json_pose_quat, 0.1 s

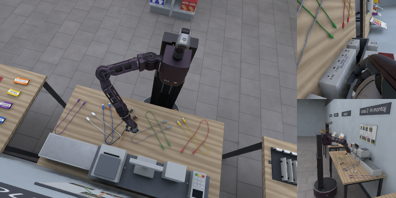R 478 -193 963, 71 0 -71, 0 100 0, 16, tips 14 20 90, 14 59 91, 5 37 62, -8 34 55, -18 33 50. Base. Camera 780 -72 2210, -43 -4 -90, -22 97 6
{"arm": {"position": [0.478, -0.193, 0.963], "rotation": [0.381, 0.000, 0.924, -0.001], "gripper": 0.016, "thumb": [0.014, 0.020, 0.090], "index": [0.014, 0.059, 0.091], "middle": [0.005, 0.037, 0.062], "ring": [-0.008, 0.034, 0.055], "little": [-0.018, 0.033, 0.050]}, "base": [0.000, 0.000, 0.000]}

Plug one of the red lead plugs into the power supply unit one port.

{"arm": {"position": [0.478, -0.192, 0.963], "rotation": [0.381, 0.001, 0.925, -0.001], "thumb": [0.015, 0.019, 0.090], "little": [-0.017, 0.033, 0.049]}, "base": [0.018, 0.048, -0.001]}
